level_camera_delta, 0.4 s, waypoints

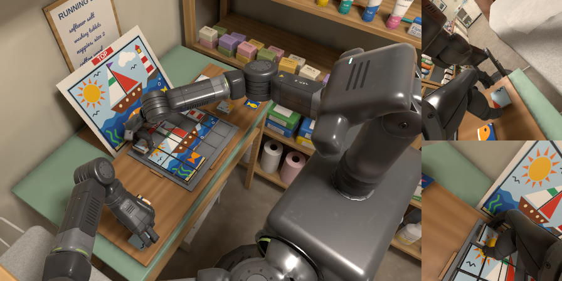R -216 841 615, 11 99 -7, -83 14 54, 48, tips 15 16 124, 24 78 125, 6 78 125, -10 43 56, -22 42 51. L -190 846 315, 0 100 1, -84 0 55, 60, tips 15 -9 125, 24 -83 125, 6 -84 125, -10 -41 66, -21 -39 60. Base. Camera 911, 1 80 60, 100 -1 0

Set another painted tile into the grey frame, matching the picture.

R499518499500498500485t501508499i500497500m500495499r500499501l500500500 L499526498500500500497t500497500i500503500m500503500l499500500 B500500500
